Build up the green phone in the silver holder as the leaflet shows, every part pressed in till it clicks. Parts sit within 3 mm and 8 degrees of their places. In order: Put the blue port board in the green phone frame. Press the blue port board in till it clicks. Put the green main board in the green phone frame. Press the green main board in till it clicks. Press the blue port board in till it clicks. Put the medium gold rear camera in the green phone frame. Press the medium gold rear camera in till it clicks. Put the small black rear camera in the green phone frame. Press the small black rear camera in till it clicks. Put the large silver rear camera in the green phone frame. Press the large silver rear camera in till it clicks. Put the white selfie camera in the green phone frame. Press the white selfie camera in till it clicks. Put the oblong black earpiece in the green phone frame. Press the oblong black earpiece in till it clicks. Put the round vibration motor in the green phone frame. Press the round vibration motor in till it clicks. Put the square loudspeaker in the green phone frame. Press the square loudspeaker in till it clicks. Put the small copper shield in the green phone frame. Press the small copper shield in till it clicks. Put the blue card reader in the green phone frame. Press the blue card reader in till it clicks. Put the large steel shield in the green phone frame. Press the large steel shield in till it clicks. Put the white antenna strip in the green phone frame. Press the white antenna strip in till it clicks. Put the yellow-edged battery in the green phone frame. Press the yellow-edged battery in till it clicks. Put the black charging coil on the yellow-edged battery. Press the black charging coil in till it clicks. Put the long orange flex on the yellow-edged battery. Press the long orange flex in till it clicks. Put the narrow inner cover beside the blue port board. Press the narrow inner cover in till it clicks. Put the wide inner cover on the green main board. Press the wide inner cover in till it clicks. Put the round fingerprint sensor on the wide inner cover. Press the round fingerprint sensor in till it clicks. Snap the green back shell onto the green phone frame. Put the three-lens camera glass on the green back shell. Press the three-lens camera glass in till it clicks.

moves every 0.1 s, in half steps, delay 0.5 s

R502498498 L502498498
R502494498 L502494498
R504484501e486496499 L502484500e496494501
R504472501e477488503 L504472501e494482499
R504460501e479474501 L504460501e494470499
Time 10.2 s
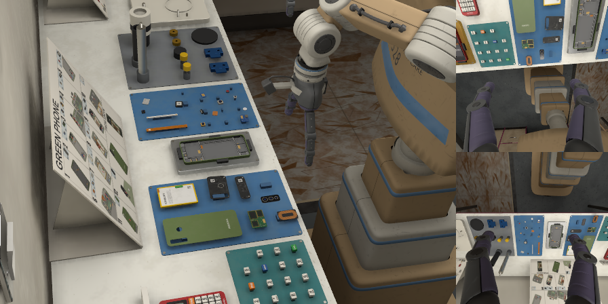C544 R544688580500600500519500402126t500426646i500574647e583619622 L551712487500600500481500598126t500575646i500426647e594633452

R502452498e491462494 L502452498e496462501
R502442498e503452488 L502442498e499458504
R504444499e505452489 L504444501e499458506
R504452499e500458492 L504452501e497462503
R502456498e497460493 L502456498e497464503
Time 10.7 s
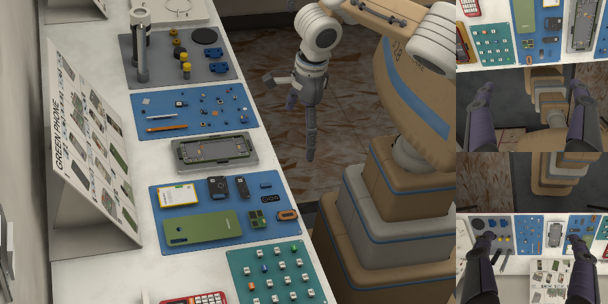C544 R544684580500600500519500402126t500426646i500574647e581618622 L551709487500600500480500598126t500575646i500426647e593631452

R500458500e497460495 L502458498e496464501
R502456500e498458498 L502456498e496462501
R504454499e498456498 L502456500e496460501
R504452499e499456496 L504452501e497460503
R502454498e497458495 L504454501e497460503
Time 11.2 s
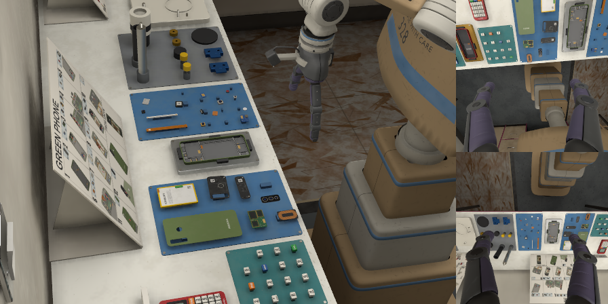C544 R545671580500600500519500402126t500426646i500574647e581607621 L551695487500600500481500598126t500575646i500426647e593620453

R502454500e497458495 L502454498e497462503
R502454500e499458496 L502454498e496462501
R504456499e497458497 L502456498e496464501
R504456499e497458495 L504456501e496464501
R502458498e497460497 L504458501e494466501
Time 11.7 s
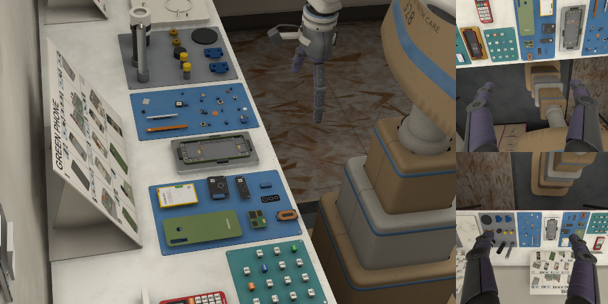C544 R544659580500600500519500402126t500426646i500574647e581595621 L551684487500600500481500598126t500575646i500426647e593609453

R502466498e492464500 L502466498e490470498
R502478500e491474502 L502478498e490482498
hold
hold
R504496499
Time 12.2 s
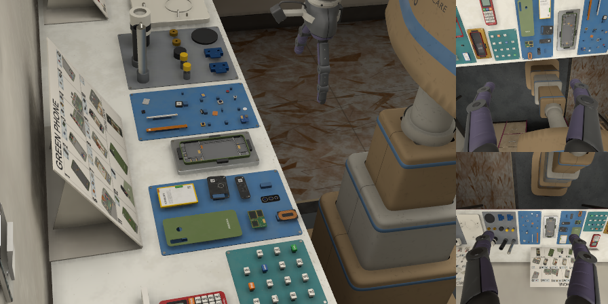C544 R544648580500600500519500402126t500426646i500574647e581584621 L551673487500600500480500598126t500575646i500426647e592599452

hold
hold
B501501502
B505503509
B511507522
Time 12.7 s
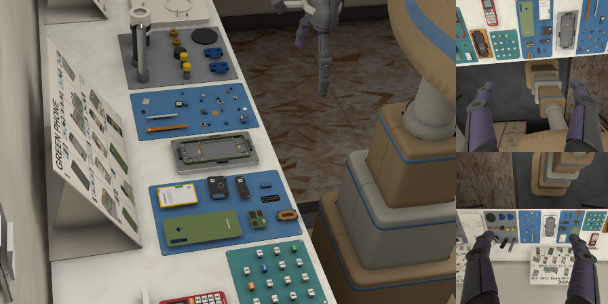C544 R544645580500600500519500402126t500426646i500574647e581578622 L550670487500600500480500598126t500575646i500426647e591595452

B519512536
B526518550
B530522560
B535525569
B537526573
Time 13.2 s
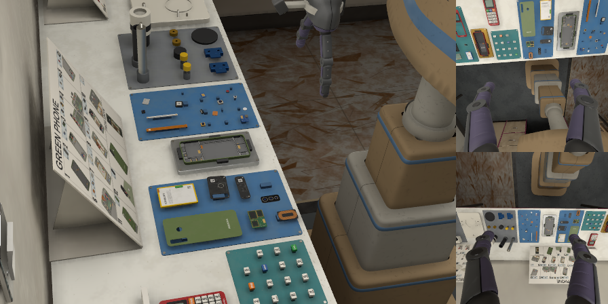C544 R543645578500600500521500402126t500426646i500574647e579578620 L551669485500600500479500598126t500575646i500426647e591595451

B539528578
B538528576
B537527573
B533524566
B530521559
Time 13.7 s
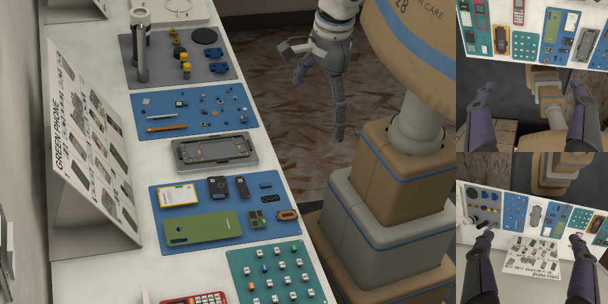C544 R525645543500600500540500408126t500426646i500574647e555578595 L551669454500600500459500591126t500575646i500426647e598595431

B525517549
B518512535
B510507520
hold
hold
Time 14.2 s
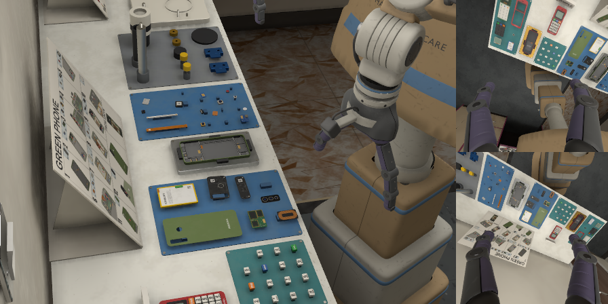C544 R513645495500600500563500422126t500426646i500574647e528578553 L562669416500600500437500578126t500575646i500426647e613595406

hold
hold
hold
hold
hold
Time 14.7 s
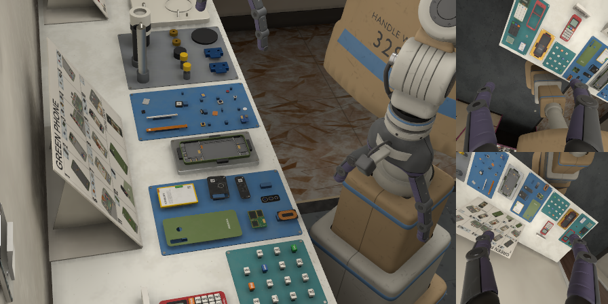C544 R512645479500600500569500428126t500426646i500574647e520578534 L568669404500600500430500572126t500575646i500426647e622594396

hold
hold
hold
hold
hold
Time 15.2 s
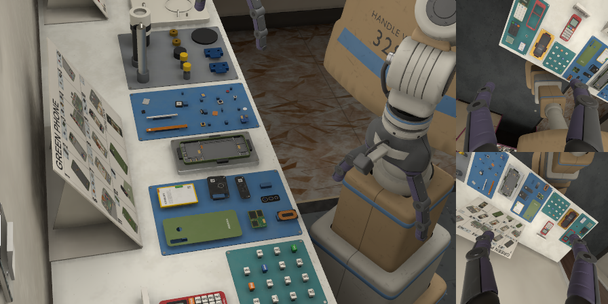C544 R512645479500600500569500428126t500426646i500574647e520578533 L568669404500600500430500572126t500575646i500426647e621595397

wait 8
R502502502
R496512501
R487530501500500498500
R477550501502498498500
R471572502503498497500e448546486
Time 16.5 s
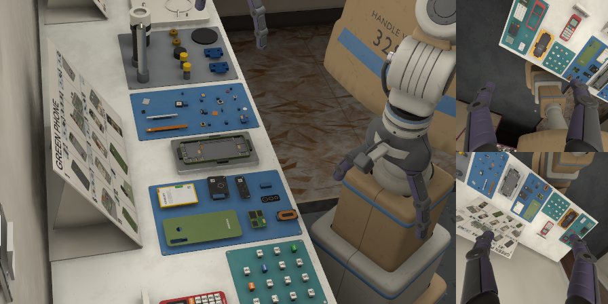C544 R512645479500600500569500428126t500426646i500574647e520578534 L568669404500600500430500572126t500575646i500426647e621595397

R469592503501500496500e435562489
R468610507499502496500e427576496
R471624512499502496500e430586501
R477640519497504493500e428602509
R488646528497508493500e436610519
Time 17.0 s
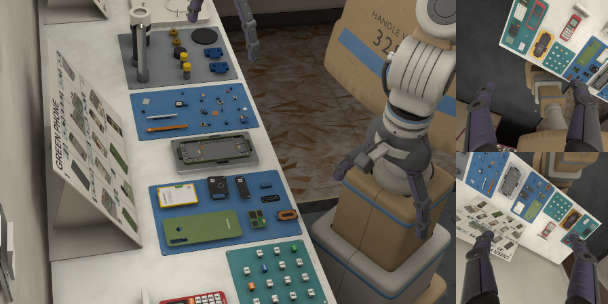C544 R508653479501600501570500429126t500426646i500574647e516581533 L568669404500600500430500572126t500575646i500426647e621595397

R498652538495512495500e444618531
R510650547495516497500e456618541
R519646560495520497500e470616551
R527638572496522499500e483614560
R532622579496524501500e494604570
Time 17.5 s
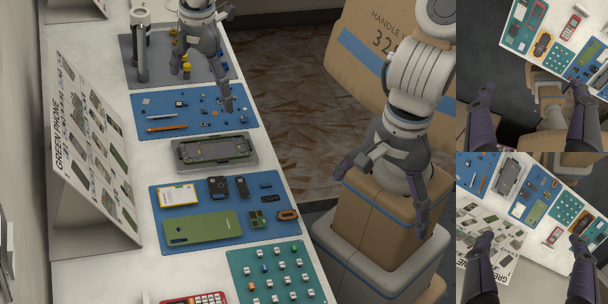C544 R500686482507600501568496427126t500426646i500574647e498602533 L568669404500600500430500572126t500575646i500426647e621595397

R536608586497528503500e506588575
R537590590501528504500e514572573
R535574590503526507500e520558568
R534558587505524507500e522544564
R529542580505522507500e523528554
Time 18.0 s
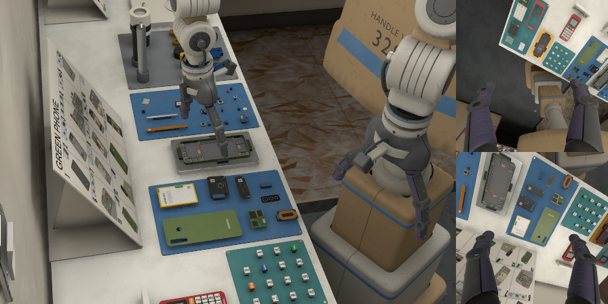C544 R504724497510599497555491417126t500426646i500574647e488632545 L567669404500600500430500572126t500575646i500426647e621595397

R525530571506518508500e520522549
R519520560505514507500
R515510544505510505500
R510504527503506503500
R508500512
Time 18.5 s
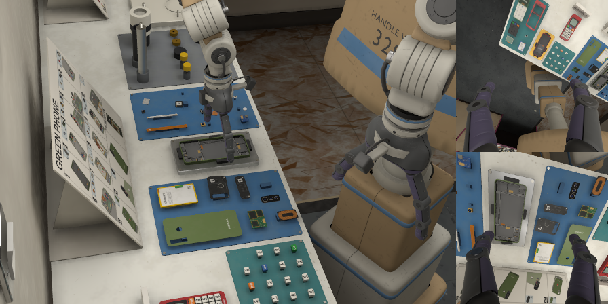C544 R512745519505600497534495406126t500426646i500574647e492650564 L568669404500600500430500572126t500575646i500426647e621595397

hold
hold
hold
hold
hold
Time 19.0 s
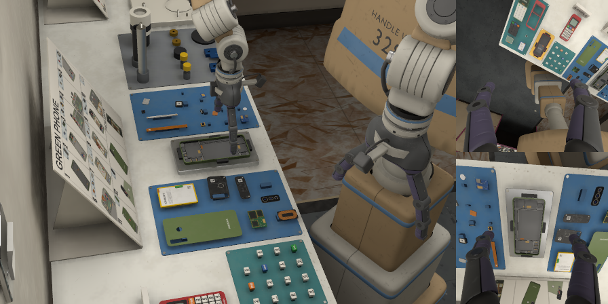C544 R516750532500600500525500403126t500426646i500574647e496653573 L568669404500600500430500572126t500575646i500426647e621595397

R504494499500502502500
hold
R504496499500500500500
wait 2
R499492524t500508500i500492500
R497488551t500512500i500488500
R497490579t500511500i500489500
R495496597t500509499i500490499
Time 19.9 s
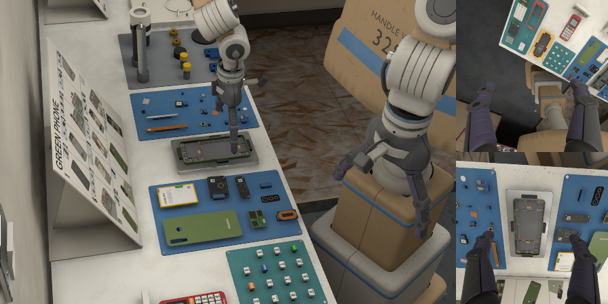C544 R516750531500600500524500403126t500426646i500574647e496653574 L568669404500600500430500572126t500575646i500426647e621595397

R492504609t500506500i500489500
R491512613t500505500i500489500
R491516603t500506500i500488500
R492518588500500502500t500507500i500496500
R495518569t500507500i500496500
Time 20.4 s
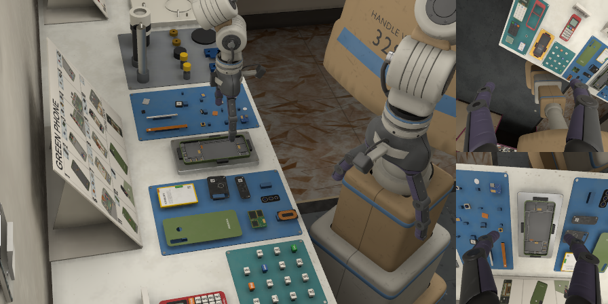C544 R515748541500600500524500403110t500437646i500563647e501648584 L567669404500600500430500572126t500575646i500426647e621595397

R497514549t500508500i500497500
R500510529t500501501i500491500
R502506517t500516499i500468494
Rt500501500i500500499
Ri500502500
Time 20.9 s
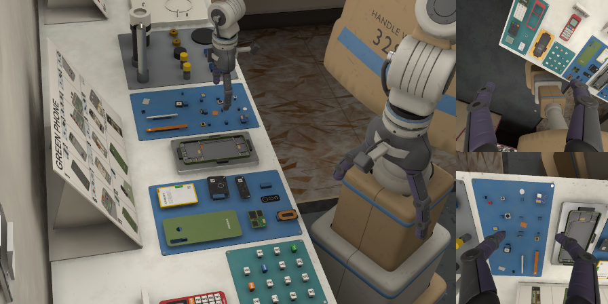C544 R513752568500600500524500403085t500447646i500548647e515636600 L568669404500600500430500572126t500575646i500426647e621595397

Rt500495500i500517502
Ri500509501
hold
hold
R481490494500502500500t500506494i500488485
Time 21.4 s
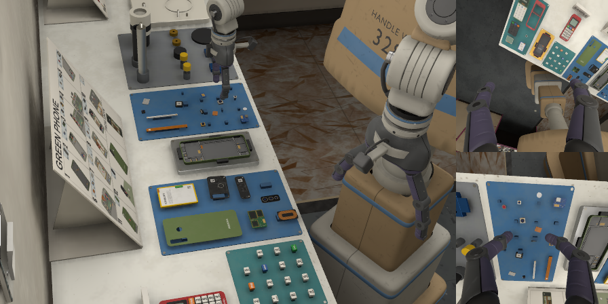C544 R512755575500600500524500403052t500460646i500528645e517635601 L568669404500600500430500572126t500575646i500426647e621595397

R457486488t500511488i500488485
R432486483t500512485i500489486
R419490478t500510489i500498494
R417494479i500497498
R424500481t500504501i500497499
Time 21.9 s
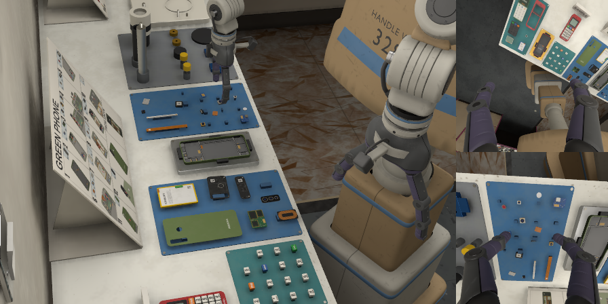C544 R512755575500600500524500403073t500455646i500545647e517635601 L568669404500600500430500572126t500575646i500426647e621595397

R442506485t500506504i500482493
R460506487t500495503i500498500
R477504493t500499497
R487502495
R494500499
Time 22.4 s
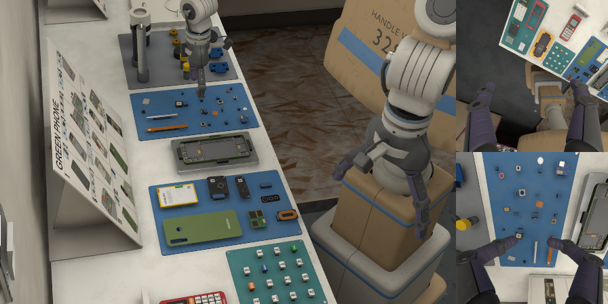C544 R495753571500600500523500403044t500470631i500531631e513638598 L567669404500600500430500572126t500575646i500426647e621595397

R500498500
hold
hold
hold
R527496498499502504500t500504499i500496498
